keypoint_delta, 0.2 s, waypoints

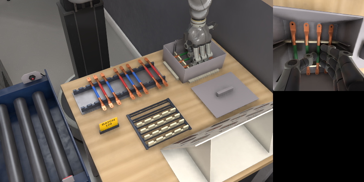R 255 833 915, 7 99 -12, 45 -14 -88, 8, tips 0 -16 175, 30 15 178, 0 15 178, -30 15 178. Base. Camera 1714, -1 75 66, 100 1 0

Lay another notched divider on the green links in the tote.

R496471502497501503501500495t500498501i500502500m500501500r500501500 B500500500
